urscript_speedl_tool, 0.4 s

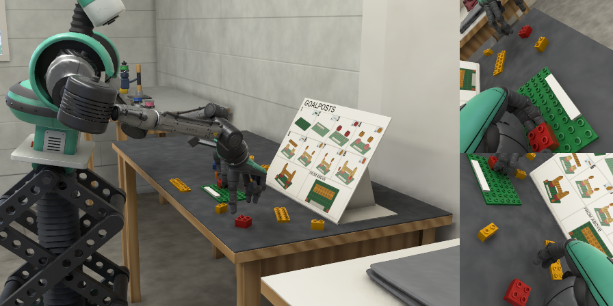R 32 438 1327, 1 100 -1, 49 0 87, 81, tips 15 0 125, 23 94 125, 6 98 125, -10 40 66, -21 39 59. L -20 472 1651, 1 100 0, -35 0 94, 28, tips 15 -24 124, 24 -67 125, 6 -67 125, -10 -43 56, -22 -42 51. Base. Camera 499, 0 23 97, 100 0 0

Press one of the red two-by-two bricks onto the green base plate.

speedl(in_tool([0.002, 0.001, 0.014, 0.00, 0.00, 0.00]), a=5) # right
rq_move(138) # right
set_thumb([0.000, 0.036, 0.000]) # right
set_index([0.000, -0.040, 0.000]) # right
set_middle([0.000, -0.039, 0.000]) # right
set_ring([0.000, 0.000, 0.000]) # right
set_little([0.000, 0.000, 0.000]) # right
speedl(in_tool([-0.016, 0.018, -0.066, 0.00, 0.00, -0.04]), a=5) # left
rq_move(163) # left
set_thumb([0.000, 0.013, 0.001]) # left
set_index([0.000, -0.012, 0.001]) # left
set_middle([0.000, -0.012, 0.001]) # left
set_ring([0.000, 0.000, 0.000]) # left
set_little([0.000, 0.000, 0.000]) # left
set_base([0.000, 0.000, 0.000])
